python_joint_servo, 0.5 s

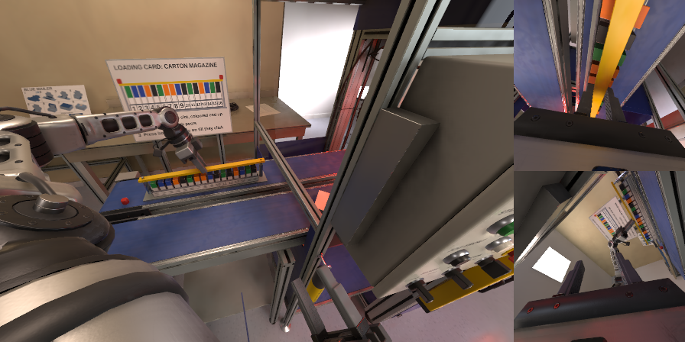R joints 17 45 -83 132 -104 -28 57, 252 43 1055, 47 84 26, -24 40 -88, 57. L joints 43 90 -53 86 108 -65 -50, 406 513 991, 27 -24 -93, 65 76 0, 21. Torso joints 487. Base. Head 36 38. Camera 110 51 1373, 64 46 -61, 59 -81 0
right.servo_j([0.301, 0.781, -1.453, 2.300, -1.808, -0.492, 0.988])
right.gripper.move(0.057)
left.servo_j([0.744, 1.574, -0.929, 1.494, 1.878, -1.138, -0.876])
left.gripper.move(0.021)
torso.move(0.487)
base.move(0.000, 0.000, 0.000)
head.move(0.628, 0.662)

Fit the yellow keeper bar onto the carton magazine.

left.servo_j([0.743, 1.556, -0.928, 1.495, 1.838, -1.149, -0.852])
left.gripper.move(0.012)
head.move(0.626, 0.662)
